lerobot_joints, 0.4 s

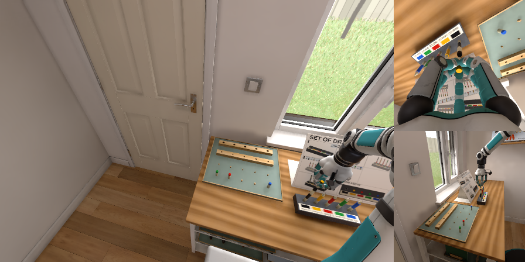R joints 22 21 107 1 51 -31, 529 -192 201, 0 1 -100, 99 14 0, 9, tips 0 -13 147, 11 -4 146, 7 10 147, -8 11 147, -13 -4 147. Torso joints 693. Base. Camera 22 209 845, 70 21 -68, 28 -96 0
{"j1.pos": 22.5, "j2.pos": 21.4, "j3.pos": 107.1, "j4.pos": 0.5, "j5.pos": 51.4, "j6.pos": -31.1, "grip.pos": 6, "thumb_x.pos": 0.0, "thumb_y.pos": -12.8, "thumb_z.pos": 146.8, "index_x.pos": 11.5, "index_y.pos": -3.8, "index_z.pos": 146.5, "middle_x.pos": 6.7, "middle_y.pos": 9.7, "middle_z.pos": 147.2, "ring_x.pos": -7.9, "ring_y.pos": 10.5, "ring_z.pos": 146.8, "little_x.pos": -12.8, "little_y.pos": -4.2, "little_z.pos": 146.9, "t1.pos": 692.7, "forward.pos": 0.0, "left.pos": 0.0, "turn_left.pos": 0.0}

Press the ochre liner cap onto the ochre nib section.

{"j1.pos": 26.9, "j2.pos": 23.1, "j3.pos": 104.5, "j4.pos": 0.1, "j5.pos": 52.2, "j6.pos": -35.1, "grip.pos": 0, "thumb_x.pos": 0.0, "thumb_y.pos": -6.7, "thumb_z.pos": 143.5, "index_x.pos": 3.6, "index_y.pos": -2.3, "index_z.pos": 142.4, "middle_x.pos": 1.0, "middle_y.pos": 2.1, "middle_z.pos": 142.3, "ring_x.pos": -3.7, "ring_y.pos": 3.6, "ring_z.pos": 142.6, "little_x.pos": -4.4, "little_y.pos": -0.3, "little_z.pos": 141.9, "t1.pos": 692.7, "forward.pos": 0.1, "left.pos": 0.0, "turn_left.pos": 0.0}
